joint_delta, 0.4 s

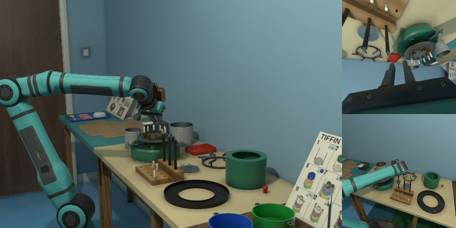R joints 50 -29 123 39 74 -77, 392 -183 222, 61 22 -76, -35 94 0, 22. Camera -800 -1504 614, 68 71 -20, 72 -70 -2

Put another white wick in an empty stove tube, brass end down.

R689532512506609300500
